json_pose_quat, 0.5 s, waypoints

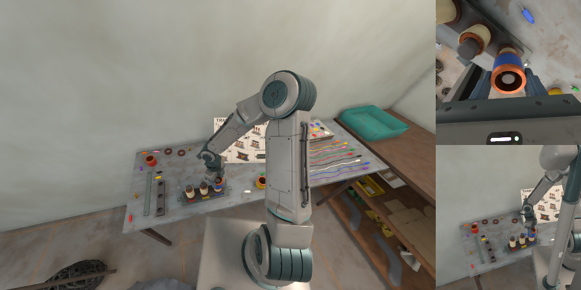R 355 195 124, -7 -14 -99, 90 -45 0, 57. Base. Head 6 49. Camera 1 158 810, 66 7 -75, 10 -99 0
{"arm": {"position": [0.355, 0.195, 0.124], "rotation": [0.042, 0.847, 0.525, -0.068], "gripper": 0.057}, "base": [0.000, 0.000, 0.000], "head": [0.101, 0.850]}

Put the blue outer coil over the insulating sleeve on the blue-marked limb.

{"arm": {"position": [0.355, 0.195, 0.085], "gripper": 0.047}, "head": [0.103, 0.851]}
